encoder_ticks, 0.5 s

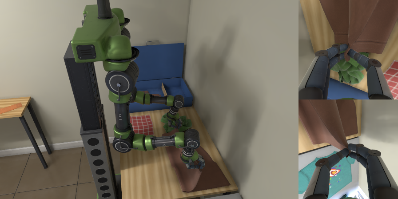R joints 17 -10 115 -2 -112 -18, 444 -312 992, 55 0 -84, 84 0 55, 0, tips 0 -7 142, 12 7 144, -12 9 145. L joints -16 -1 90 6 -110 17, 442 117 887, 31 0 -95, -95 0 -31, 0, tips 0 6 141, 12 -9 145, -12 -8 145. Torso joints 799. Base. Camera 77 -974 1963, 12 80 -59, 99 -16 -1
2241,1936,3356,2025,778,1849,0,0,-7,142,12,7,144,-12,9,145,1865,2038,3069,2119,796,2241,0,0,6,141,12,-9,145,-12,-8,145,799,0,0,2048

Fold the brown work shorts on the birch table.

2207,2031,3179,2022,838,1881,0,0,11,132,12,-6,138,-12,-7,137,1880,2093,2969,2123,810,2224,0,0,-10,132,12,5,138,-12,7,138,799,0,0,2048
